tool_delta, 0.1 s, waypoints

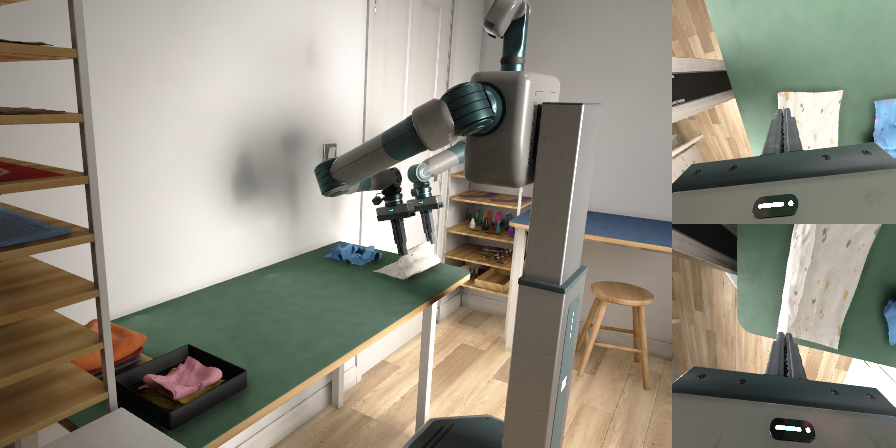R 372 524 1910, 20 96 -17, -77 27 57, 3. L 244 522 1747, 21 96 -16, -77 26 58, 2. Base. Camera 1396, 1 24 97, 100 -2 0

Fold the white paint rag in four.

R494546508509500500501 L500554506509500499502 B500499500
